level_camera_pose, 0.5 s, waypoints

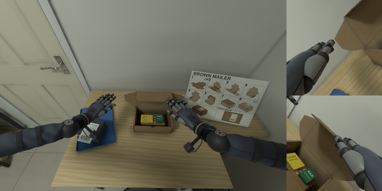R 164 535 321, -21 88 42, -39 -47 79, 30, tips 55 104 74, 27 143 97, 4 154 102, -18 138 104, -40 122 85. L -204 574 384, 21 88 42, -40 47 -79, 30, tips 56 -104 74, 27 -144 97, 4 -153 102, -17 -144 97, -40 -122 86. Base. Head 0 48. Camera 716, 0 74 67, 100 0 0
R541634330479588542461453579030t500500500i500500500m500500500r500500500l500500500 L449643346521588542460547421030t500500500i500500500m500500500r500500500l500500500 B500500500 E500500

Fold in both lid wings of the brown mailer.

R569642336481588543466453581030r500506494l500500501 L449644346521588542460547421030i500501501l500499498 E499501
